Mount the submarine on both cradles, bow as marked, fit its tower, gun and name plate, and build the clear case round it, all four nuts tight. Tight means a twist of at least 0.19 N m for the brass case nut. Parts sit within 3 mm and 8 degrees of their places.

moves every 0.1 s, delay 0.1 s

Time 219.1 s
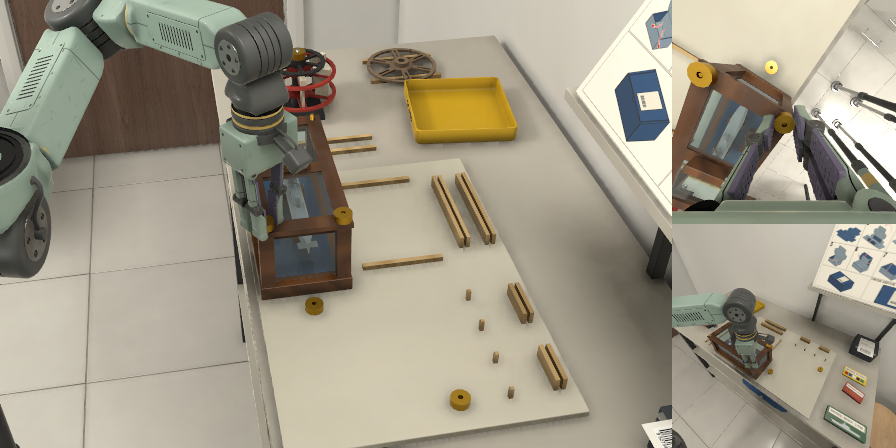C538 R479682488500600500414500449024e416641549

R500500500500560500500e501503501
R500500500500558500500e499500500
R500500500500559500500e499499500
R500500500500560500500e501503501
R500500500500558500500e500500500
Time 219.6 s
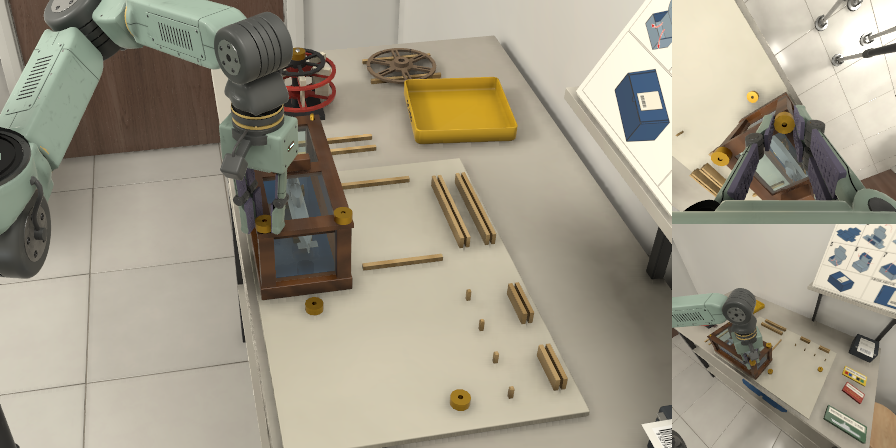C538 R479682488500600500417500555024e416642549

R500500500500560500500e499497499
R500500500500560500500e502502500
R500500501500558500500e500502501
R500500501500559500500e501503501
R500500501500557500500e503505501
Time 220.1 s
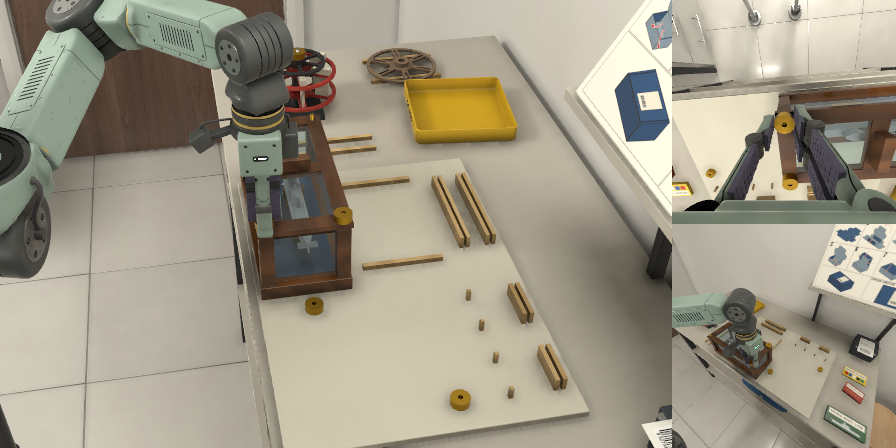C538 R479682488500600500514500599024e416643549

R500500500500547500500
R500500500500534499500
R500500501500519499500e503508501
hold
hold
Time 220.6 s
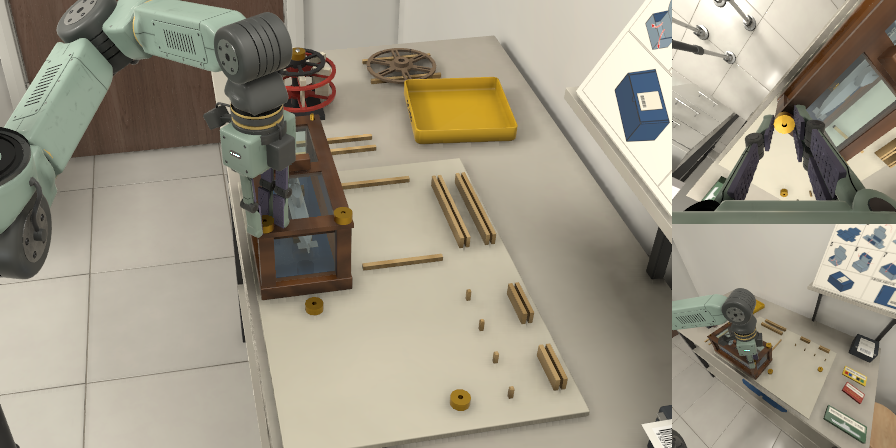C538 R479682488500600499563500577024e419647550

hold
R500500500501486500507
R500500500500471500500
R500500500500456500500
R500500500500445500500e483469493
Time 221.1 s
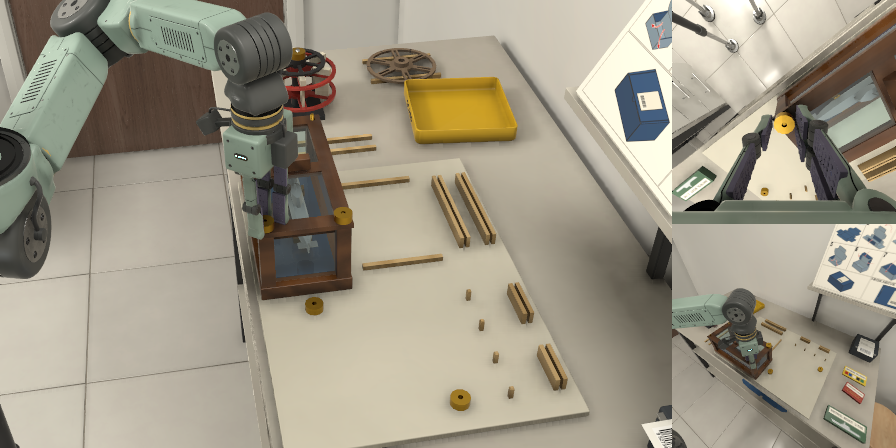C538 R479682488500600500528500596032e416642549

R500500500500443500500
R500500500500442500500e490481494
R500500500500440500500e496493498
R500500500500441500500e498495498
R500500500500442500500e498498500
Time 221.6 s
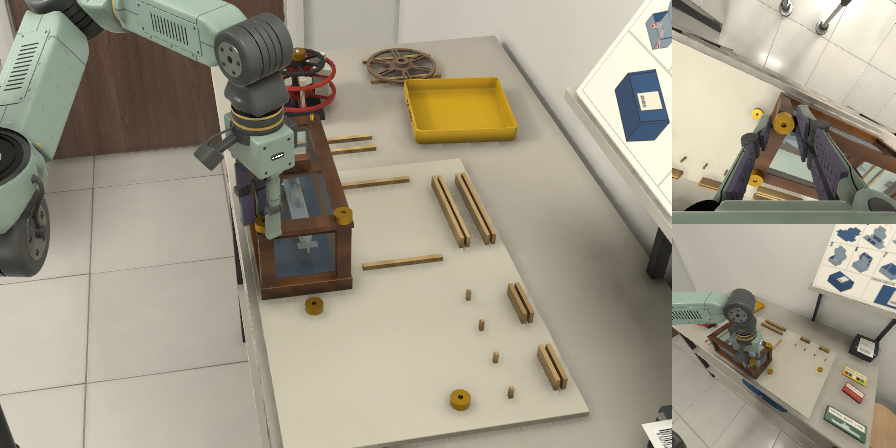C538 R479682488500600500426500567032e411632546

R500500500499442500500e501505502
R501500500500442500500e501502501
R500500500500442500500e498496498
R500500500500442500500e498498499
R500500500500441500500e501504502
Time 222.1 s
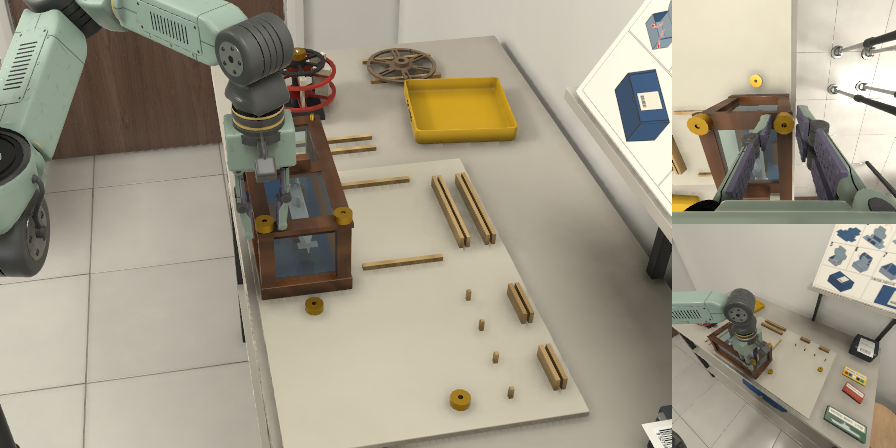C538 R479682488500600500407500464032e411632546

R500500500500440500500e501502501
R500500500500441500500e500500500
R500500500500441500500e500500500
R500500500500440500500e501501500
R500500500500441500500e500500500
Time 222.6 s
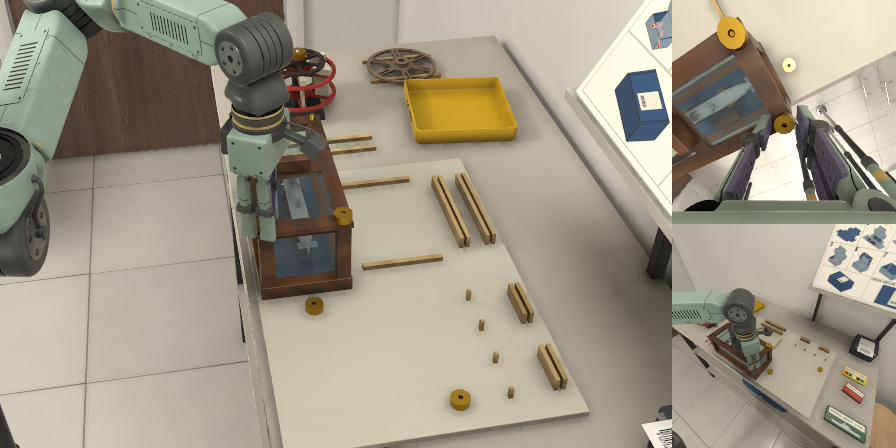C538 R479682488500600500492500400032e411632546

R500500500500441500500e500500500
R500500500500442500500e500499499
R500500500500440500500e501501500
R500500500500440500500e502503501
R500500500500441500500e501500500
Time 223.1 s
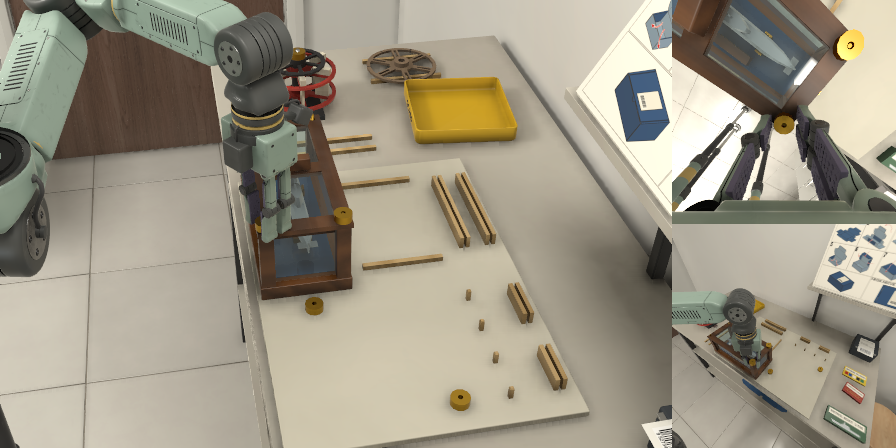C538 R479682488500600500586500449032e411633546

R500500500500441500500e499496498
R500500500500443500500e495489495
R500500500500452500500e497494497
R500499500500467500490e499498499
R500500500500494500500
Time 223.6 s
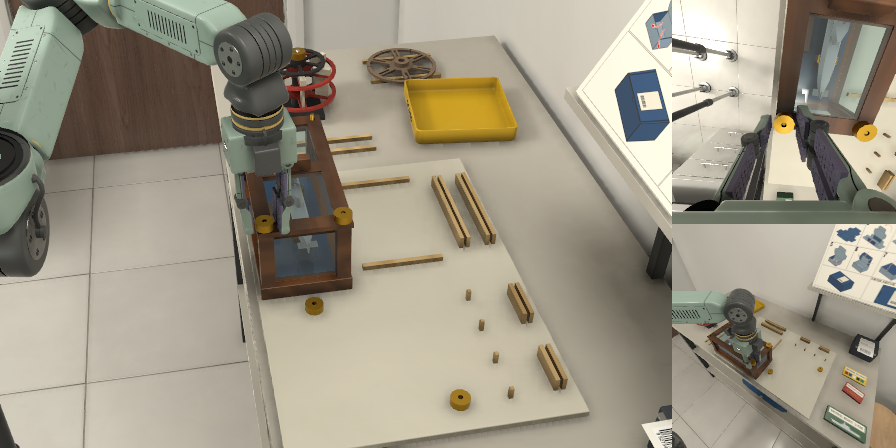C538 R479682488500600500592500539030e410630545

R500500500500520500500
R500500500500541500500
R500500500500554500500e516531510
R500500500500558500500e514526507
R501500500500558500500e507514504
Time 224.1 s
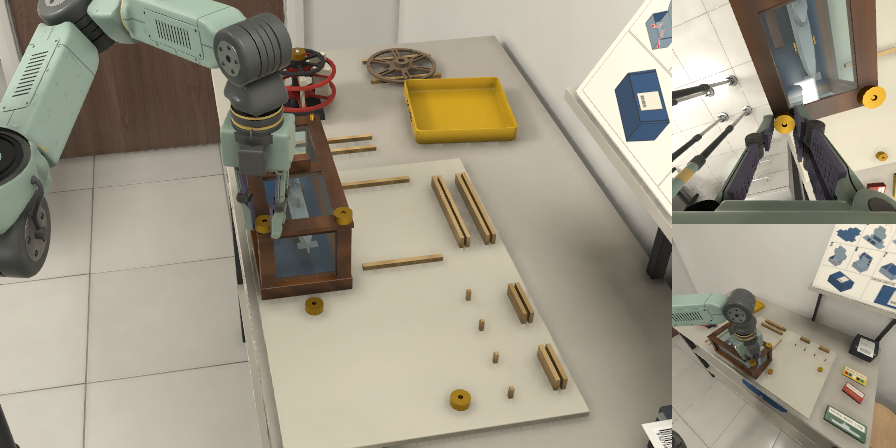C538 R479682488500600500593500464024e415641549

R501500500500558500500e501503501
R501500500500559500500e497495499
R500500500500559500500e498496499
R500500500500559500500e501502501
R500500500500559500500e500500500
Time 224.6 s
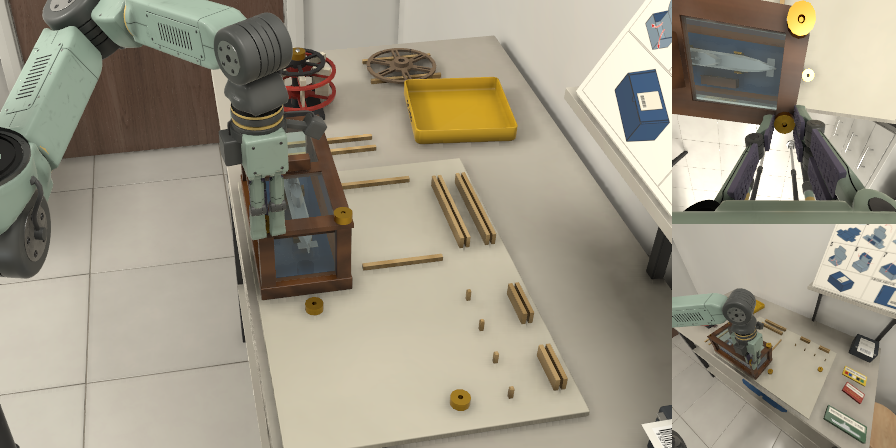C538 R479682488500600500509500400024e416642549

R500500499500558500500e499497499
R500500499500559500500e501501500
R500500499500559500500e502502500
R500500500500559500500e499499500
R500501500500560500500e500500500
